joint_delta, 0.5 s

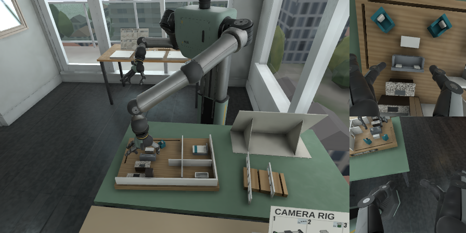R joints -50 23 55 135 -72 -5 132, 301 -380 220, 62 35 -70, 49 -87 0, 56, tips 0 -37 145, 23 98 133, 0 36 147, -23 100 132. L joints 76 -2 -114 30 -68 24 77, 610 66 84, -16 -13 -98, -65 76 1, 97, tips 0 59 145, 23 -102 129, 0 -56 147, -23 -102 129. Torso joints 931. Base. Camera 1057 698 868, -59 -55 -59, -67 74 -3

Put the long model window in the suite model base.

R500500500500500500500501t500499500i500504496m500501500r500505496 L519523529545480476509501t500500500i500500500m500500500r500500500 B500500500
